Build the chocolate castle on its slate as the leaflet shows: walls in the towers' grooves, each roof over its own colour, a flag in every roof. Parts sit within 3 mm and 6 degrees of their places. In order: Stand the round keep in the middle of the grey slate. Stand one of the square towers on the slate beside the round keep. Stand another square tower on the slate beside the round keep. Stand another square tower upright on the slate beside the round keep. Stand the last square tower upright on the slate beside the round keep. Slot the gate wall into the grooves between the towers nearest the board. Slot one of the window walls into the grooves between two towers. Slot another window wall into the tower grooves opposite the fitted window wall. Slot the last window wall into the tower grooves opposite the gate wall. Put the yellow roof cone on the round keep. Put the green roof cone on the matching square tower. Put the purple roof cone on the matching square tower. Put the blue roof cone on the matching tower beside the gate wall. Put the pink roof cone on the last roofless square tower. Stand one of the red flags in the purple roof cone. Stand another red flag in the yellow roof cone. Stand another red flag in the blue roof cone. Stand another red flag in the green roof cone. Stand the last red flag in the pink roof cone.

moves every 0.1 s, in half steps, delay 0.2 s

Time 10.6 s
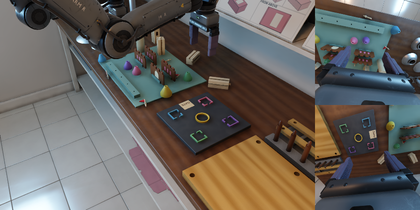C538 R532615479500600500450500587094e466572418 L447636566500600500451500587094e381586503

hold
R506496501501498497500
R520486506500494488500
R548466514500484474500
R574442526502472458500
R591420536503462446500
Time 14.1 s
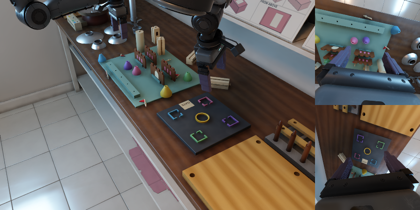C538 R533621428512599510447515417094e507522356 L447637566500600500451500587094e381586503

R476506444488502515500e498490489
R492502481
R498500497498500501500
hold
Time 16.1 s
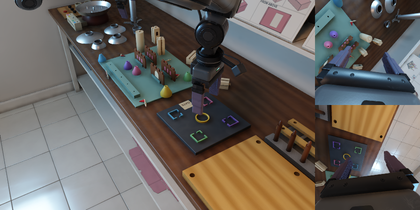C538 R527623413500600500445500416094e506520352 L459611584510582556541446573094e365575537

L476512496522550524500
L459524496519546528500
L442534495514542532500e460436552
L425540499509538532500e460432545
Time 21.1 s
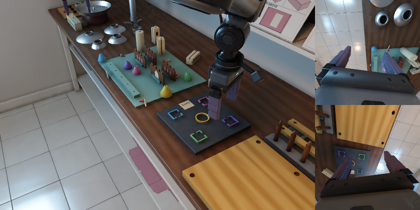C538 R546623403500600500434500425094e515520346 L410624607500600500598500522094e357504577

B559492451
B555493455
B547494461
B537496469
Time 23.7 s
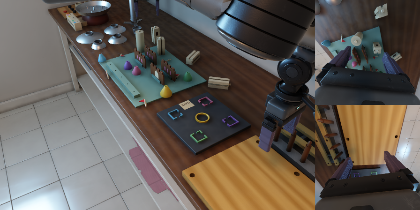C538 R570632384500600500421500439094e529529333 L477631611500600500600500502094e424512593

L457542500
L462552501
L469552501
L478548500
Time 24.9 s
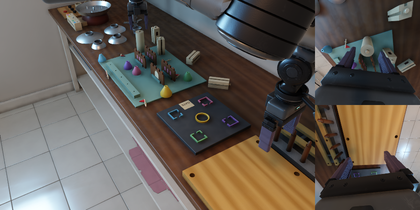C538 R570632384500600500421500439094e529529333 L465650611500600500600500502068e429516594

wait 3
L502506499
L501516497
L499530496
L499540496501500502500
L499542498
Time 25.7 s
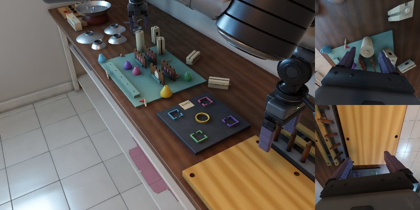C538 R570632384500600500421500439094e529529333 L466652611500600500600500502068e432518594

L500534500500500500500
L498522501
L500512500
hold
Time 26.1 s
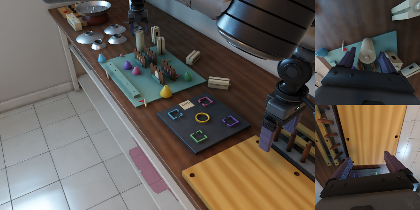C538 R570632384500600500421500439094e529529333 L465660611500600500600500502068e437523594

hold
L499500503500500500470
hold
L500500500
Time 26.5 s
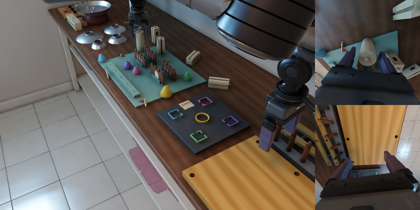C538 R570632384500600500421500439094e529529333 L465661611500600500600500502068e438523594

hold
hold
hold
hold
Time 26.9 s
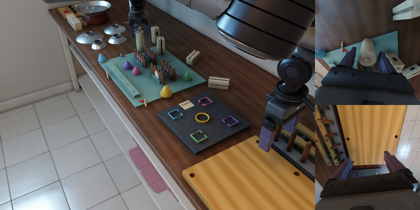C538 R570632384500600500421500439094e529529333 L465661611500600500600500502051e438523594

hold
L500500500500500500493
hold
L500500500500500500504
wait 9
L500490500
L500478500
L498458501
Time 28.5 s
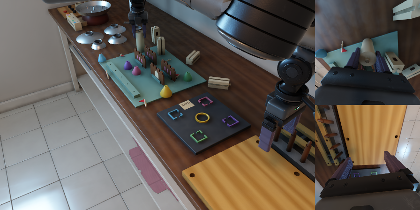C538 R570632384500600500421500439094e529529333 L465661611500600500600500502043e437523594

L500438500
L502422496
L508420487
L523440454
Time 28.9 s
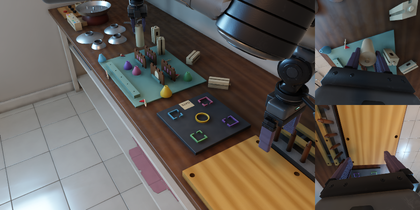C538 R570632384500600500421500439094e529529333 L465648610500600500600500502043e428515594

L538464418
L547482396
L552490390
L551494388
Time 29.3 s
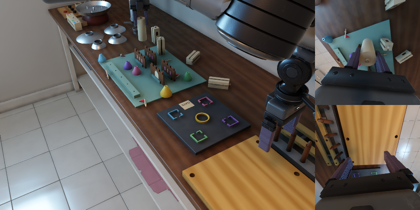C538 R570632384500600500421500439094e529529333 L472638595500600500600500502043e425511593

L551496388
L551498388
L552500385
L552502385e589540502
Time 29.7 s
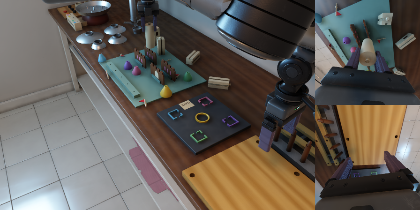C538 R570632384500600500421500439094e529529333 L485638567500600500600500502043e435518595

L551502388
L553502391
L548506387
L550506386e621548459
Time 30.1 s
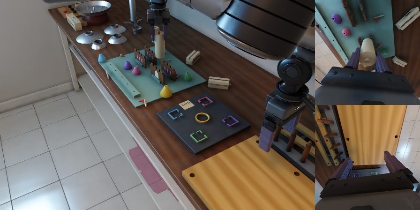C538 R570632384500600500421500439094e529528333 L495638545500600500600500502043e456527593

L551506388e624544445
L553506387
L550506386
L549508389
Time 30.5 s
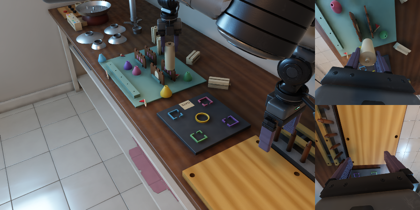C538 R570632384500600500421500439094e529528333 L508640517500600500600500502043e483538582

L549510389
L551512388e585530399
L549512389
L549512392
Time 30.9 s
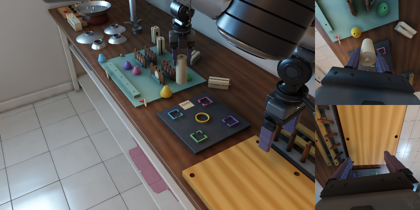C538 R570632384500600500421500439094e529528334 L518643496499600500600501502043e503546562

L544516400
L543518408
L536518419
L528520434
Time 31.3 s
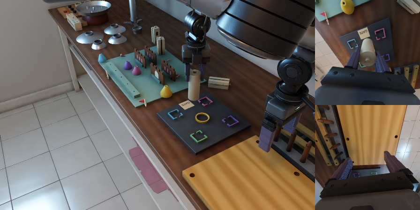C538 R570632384500600500421500439094e529528333 L529647471499600500600501502043e514552540

L524526449
L515530471
L505530490
L500522500e500504493
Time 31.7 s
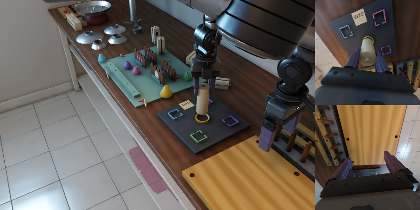C538 R570632384500600500421500439094e529528333 L533653461500600500600500502043e516555527

L498512501
L500504500
L501502502
hold
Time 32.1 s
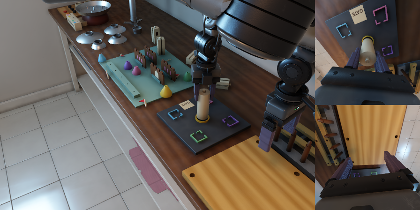C538 R570632384500600500421500439094e529528333 L533656462500600500600500502043e516556526

hold
hold
L500498500
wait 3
L501502502
L501508504
L501514504
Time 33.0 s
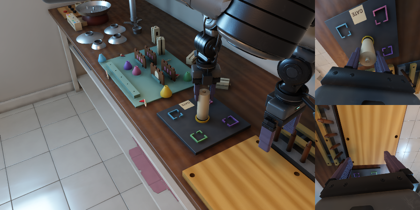C538 R570632384500600500421500439094e529528333 L533656462500600500600500502043e516556526

L499512503
L499510498
L500506500502500499500
hold
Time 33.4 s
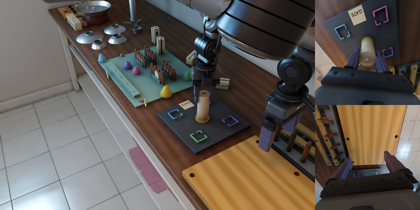C538 R570632384500600500421500439094e529528333 L533659462500600500600500502043e515557526

hold
hold
L500502500500500500523
hold
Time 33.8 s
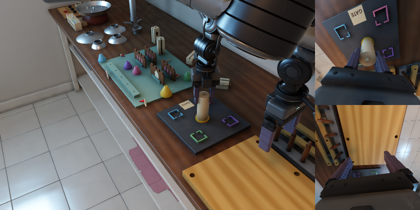C538 R570632384500600500421500439094e529528333 L533659462500600500600500502043e515557526

hold
hold
L500500500
hold
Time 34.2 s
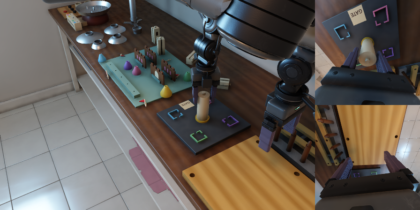C538 R570632384500600500421500439094e529528333 L533659462500600500600500502066e515557526

hold
hold
L500490500
L500478500
L502456499
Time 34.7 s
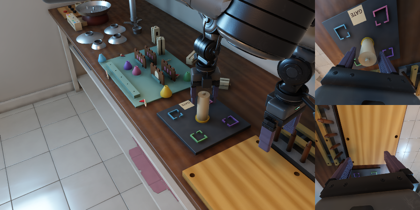C538 R570632384500600500421500439094e529528333 L533659462500600500600500502066e516557526

L497440507501500502494
L492440539e512456545
L481452577e504446576
L471468605500496500500e482458600
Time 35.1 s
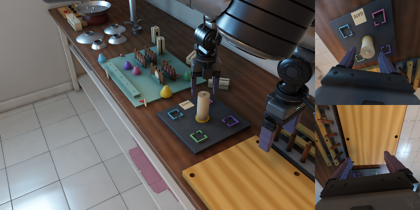C538 R570632384500600500421500439094e529528333 L532647466500600500600500502066e518551532

L464482617e461472612
L463492622500496500500e444478615
L466494624500494500500e433476610
L465496626501494502500e425472604
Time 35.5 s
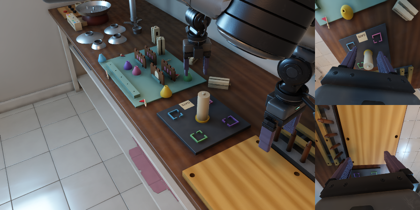C538 R570632384500600500421500439094e529528333 L524642494500600500600500506060e510543556

L466498624498494501500e411474598
L464502624500494500500e400478592
L462502625500496500500e397474579
L466502624500496500500e396468568
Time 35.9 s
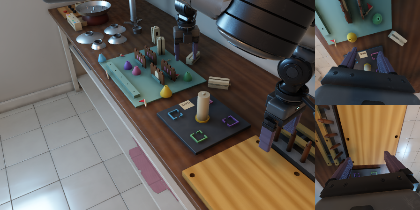C538 R570632384500600500421500439094e529528333 L517642518500600500600500510060e491538578

L468504626500494500500e400464555
L465506626500494500500e404464543
L464508624500494500500e408466534
L464508624500494500500
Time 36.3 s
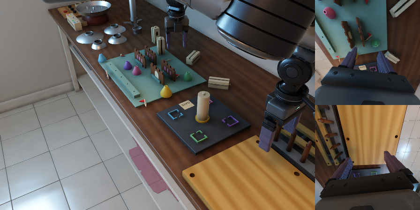C538 R570632384500600500421500439094e529529333 L510642546500600500599500514060e468530590

L466510624500494500500
L465512623500494500500
L467512617
L469516611500496500500
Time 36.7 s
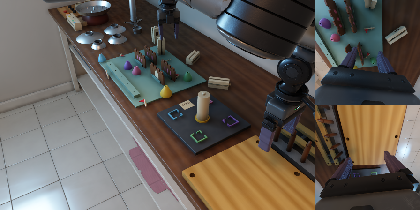C538 R570632384500600500421500439094e529528333 L502645573500600500598500518060e451524594

L471518602500496500500
L476520587500496500500
L479522571
L487528546
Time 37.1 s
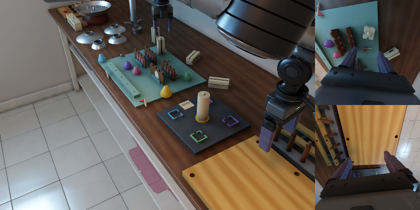C538 R570632384500600500421500439094e529528333 L495649597500600499598501521060e446523595

L492532524502500499500
L500524507
L500514500
L500506500
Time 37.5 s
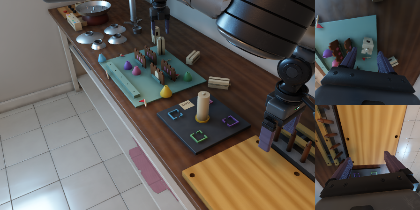C538 R570632384500600500421500439094e529528334 L493655602500600500598500521060e448526594

L500502500
hold
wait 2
L500510500
L500520500
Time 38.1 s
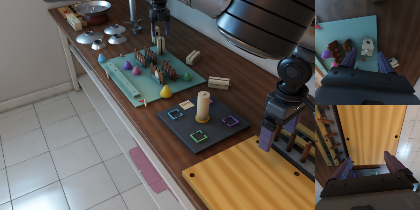C538 R570632384500600500421500439094e529528334 L493656602500600500598500521060e448526594

L501534497e521514496
L499540498500498500500e530520495
R500500500 L502530499
L500516500
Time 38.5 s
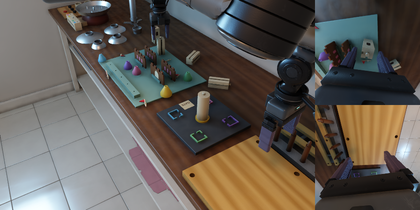C538 R570632384500600500421500439094e529529333 L493662602500600500598500522060e453530593

L498508501
hold
hold
L499500498500500500471
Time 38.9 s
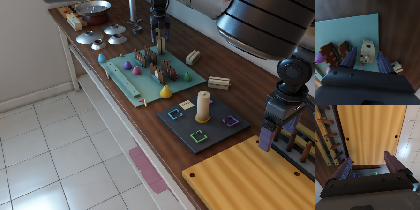C538 R570632384500600500421500439094e529529333 L493664602500600500598500522060e454531593

hold
L500500500
hold
hold
hold
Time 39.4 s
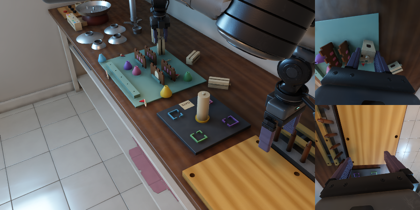C538 R570632384500600500421500439094e529529333 L493664602500600500598500522036e454531593

hold
L500500500500500500494
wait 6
L500488500
L502476496
L512466475
L523460447500498500500
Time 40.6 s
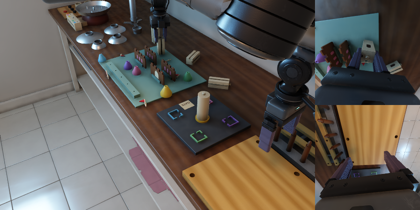C538 R570632384500600500421500439094e529529333 L493662601500600500598500522035e453529593

L534462416500494500500
L542468396498492501500
L548476383498490501500
L550482382500490500500
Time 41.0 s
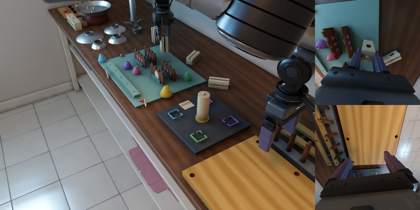C538 R570632384500600500421500439094e529529333 L500654585500600500597500526035e453527594

L547486381500490500500e558520486
L548486380499488498500e571520480
L548488380500488500500
L548490380500490500500
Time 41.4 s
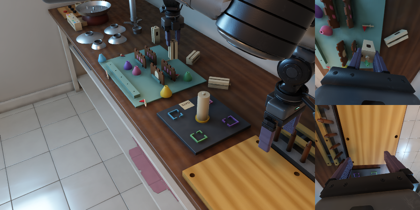C538 R570632384500600500421500439094e529529333 L511650558501600500594499534035e465531591

L548494380498490501500
L547496381498488501500
L548496380500488500500e590530437
L548498380500490500500e591528427
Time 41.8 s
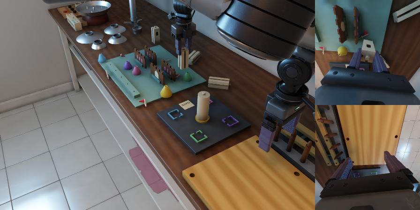C538 R570632384500600500421500439094e529529333 L522649532500600500591500542035e483539581

L548500383500490500500e582530420
L544504388500490500500e572530417
L540506400500490500500
L536510409500492500500
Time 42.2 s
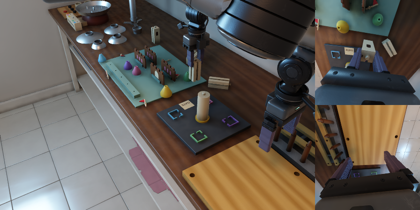C538 R570632384500600500421500439094e529528334 L532649506500600500587500549035e502546564

L529516427
L524524441499498498500
L514530467
L505532490
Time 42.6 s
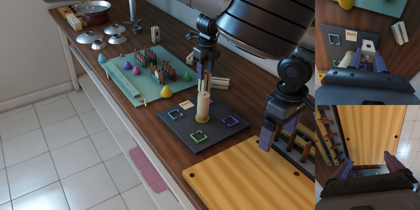C538 R570632384500600500421500439094e529528334 L539654488500600500585500552035e510551549

L500524500
L500514500
L500506500
hold
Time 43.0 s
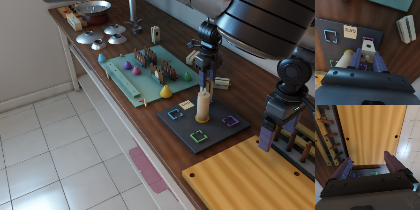C538 R570632384500600500421500439094e529528334 L540659488501600500585500552035e510554546

hold
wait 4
L500500500503498501500
L500502500
L500510500
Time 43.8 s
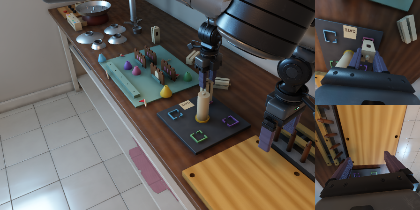C538 R570632384500600500421500439094e529528333 L539659488500600500585499553035e510554546

L499516503
L498516501
L500510500
L500504500
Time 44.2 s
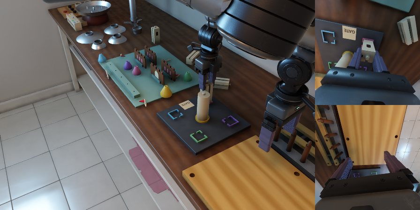C538 R570632384500600500421500439094e529528333 L539662488500600501585499553035e510556545

hold
hold
L500502500499500498522
hold
L500502500500500500500
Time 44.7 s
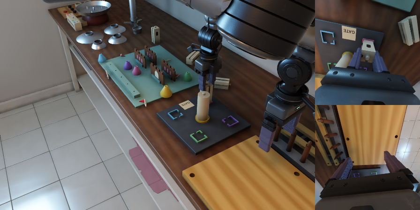C538 R570632384500600500421500439094e529528333 L539662488501600501585499553035e509556545

hold
hold
hold
hold
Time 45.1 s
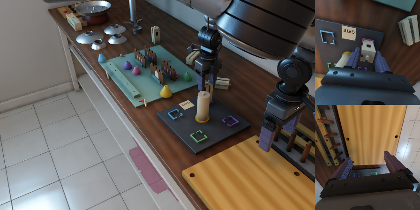C538 R570632384500600500421500439094e529528333 L539663488500600500585499553057e509556545

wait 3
L500490500
L500476500500500500503
L499456506e508474516
L494442516
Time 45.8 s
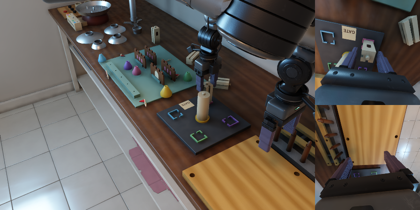C538 R570632384500600500421500439094e529528333 L539661488501600500585499553057e510555546

L482448553
L470464589
L462478613
L459484620500502500500
